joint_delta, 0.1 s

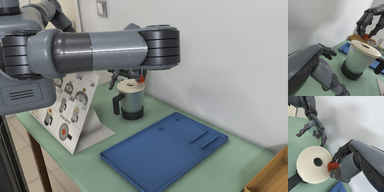R joints 85 43 -88 122 52 -52 59, 460 115 193, 1 -1 -100, 61 79 0, 23, tips 16 27 123, 25 65 124, 6 69 125, -14 43 57. L joints 52 90 -109 99 23 51 94, 430 281 83, -28 -79 -55, -92 38 -8, 96, tips 17 13 122, 29 -106 123, 6 -107 125, -13 -40 66. Torso joints 678. Base. Camera 140 -845 618, 29 84 -45, 94 -35 -4

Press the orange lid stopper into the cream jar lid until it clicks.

R499500500500498501501485t502512497i500495498m500492497r500500500 Lt500501500i500500500m500500500r500500500 B500500500
